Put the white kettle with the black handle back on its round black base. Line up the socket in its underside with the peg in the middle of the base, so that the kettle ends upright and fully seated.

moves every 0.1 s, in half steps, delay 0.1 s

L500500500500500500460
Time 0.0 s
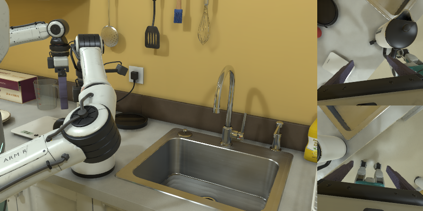C519 R459602452500600500530500404128e473561383 L416601539500600500530500405128e343552537

L502500486500504496460
L505500463501512487460
L507498447503516481500
L509498441502518479460
L510498439501520478464
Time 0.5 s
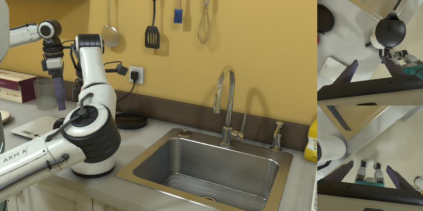C519 R459602452500600500530500404128e473561383 L417601530511599501521499402088e339556538

L509498437503520477500
L509498441504518479500
L508498448503516483500
L506498464501512488500
L502500484
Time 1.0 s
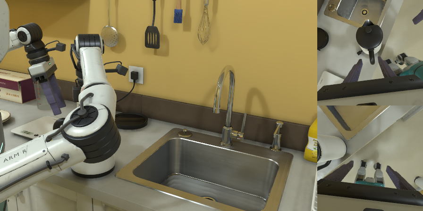C519 R459602452500600500530500404128e473561383 L419600515530595502504501400061e335565540

hold
L500500500
hold
hold
R500504500 L500504500
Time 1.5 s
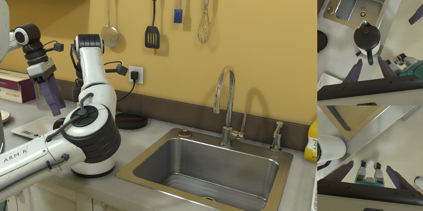C519 R459602452500600500530500404128e473561383 L419600514531595501503500400061e335566540

R500516500e500516500 L500516500e497514499
R500530500e500532500 L500530500e497530499
R500542500e500540500 L500542500e500542500
R500550500e502546499 L501550502e502552504
R500550500e502546499 L500550500e499550503
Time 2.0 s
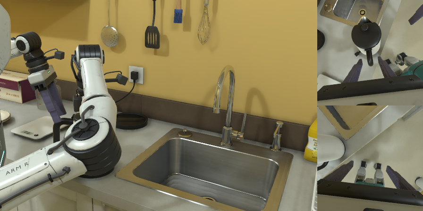C519 R459610452500600500530500404128e473567383 L420608514531595501503500400061e335572540

R501544502e502544499 L500546500e498544501
R500540500e500540500 L498540501e500540500
R500538500e500538500 L500536500e500538500
R500538500e500538500 L500538500e500538500
R500536500e500538500 L500538500e499538498
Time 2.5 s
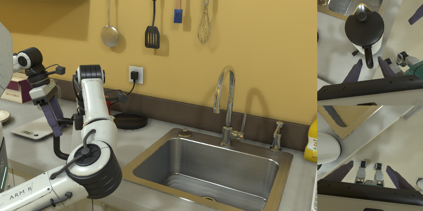C519 R459622452500600500530500404128e473579382 L420620514531595501503500400061e335585540

R500538500e500540500 L500540500e499540498
R500536500e498538501 L500536500e499538498
R500526500e496532502 L500526500e498528496
R500512500 L500512500e498512496
hold
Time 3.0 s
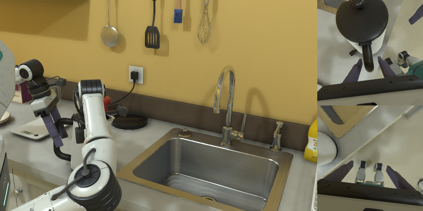C519 R459631452500600500530500405128e473590383 L420629514531595501503500400061e335595540

hold
L500502500
hold
hold
L503504501500500491500
L509506500502500479500e475548502
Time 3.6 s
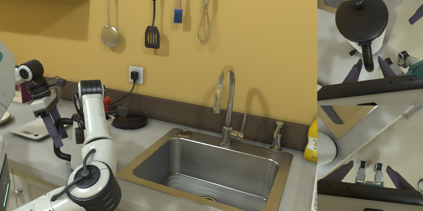C519 R459631452500600500530500404128e473590383 L420629514532595501503500400061e335598541

L516508502500500471500e447536480
L520508500501500469500e431522463
L520506500502502471500e437520460
L520504500499502474500
L518504501500500480500
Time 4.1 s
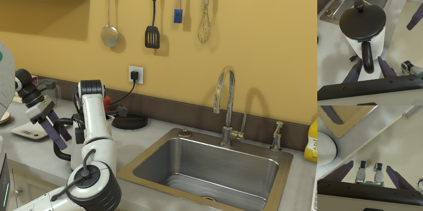C519 R459631452500600500530500404128e473590383 L424632514556583501502500400061e319605532

L513502501501500487500
L507502501500500491500
hold
L500500500
L500500500500500500460
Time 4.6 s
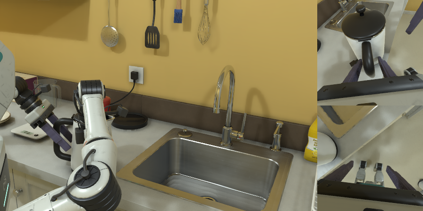C519 R459631452500600500530500404128e473590383 L427632514563577501502500400061e316607529

L500500500500500500460
L500500500500500500460
hold
hold
L500500500500500500460
L500500500500500500490
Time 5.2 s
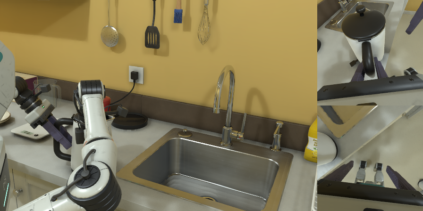C519 R459631452500600500530500404128e473590383 L427632514563577501502500400024e316607529

L500500500500500500490
L500500500500500500490
hold
hold
L500492500
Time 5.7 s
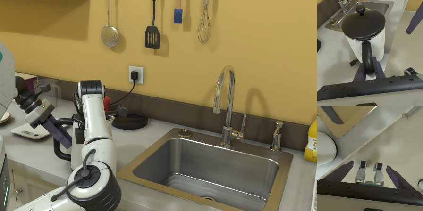C519 R459631452500600500530500404128e473590383 L427632514563577501502500400024e316607529

L500484500500500496500
L500464500
L502442499
L508428499
L504420498
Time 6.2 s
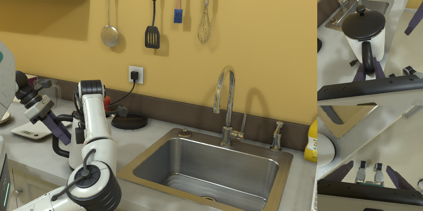C519 R459631452500600500530500404128e473590383 L426628514560580501502500400024e320606533

L501438497
hold
L504486498
hold
L502486499
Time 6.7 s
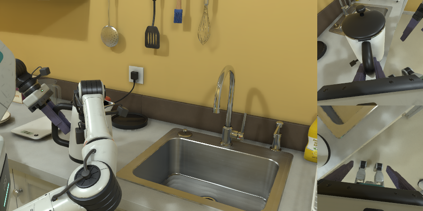C519 R459631452500600500530500404128e473590383 L426618514562579501502500400024e325604536

L509486509499494494500
L515486524497488497500
L521484537496482500500
L524484544496476500500
L530482552496472500500e530482513
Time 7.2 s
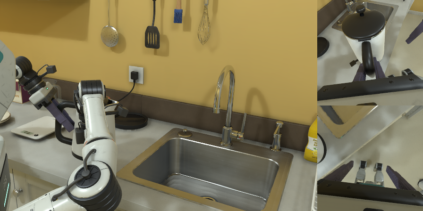C519 R459631452500600500530500404128e473590383 L429618521557582506513498401024e331601539

L531480556496472502500
L533478560496470502500
L533476564498466501500
L535476565502464499500
L536478567504464498500
